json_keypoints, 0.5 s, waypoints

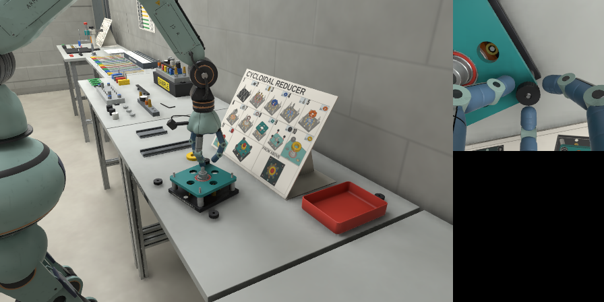R 432 -249 868, 0 0 -100, 86 52 -1, 34, tips 0 -25 146, 22 12 146, -22 13 146. Base. Camera -131 -946 1305, 62 67 -42, 73 -68 0
{"arm": {"points": [432.6, -248.4, 988.4, 409.0, -262.8, 868.6, 455.3, -234.9, 868.3], "thumb": [0.0, -24.8, 146.4], "index": [21.9, 12.5, 146.5], "middle": [-21.6, 12.8, 146.4]}, "base": [0.0, 0.0, 0.000]}

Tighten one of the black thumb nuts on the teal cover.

{"arm": {"points": [432.7, -248.5, 988.5, 411.2, -250.9, 868.6, 453.1, -246.8, 868.4], "thumb": [0.0, -17.4, 145.6], "index": [14.7, 8.5, 145.0], "middle": [-15.0, 8.3, 144.9]}, "base": [0.1, 0.0, 0.000]}
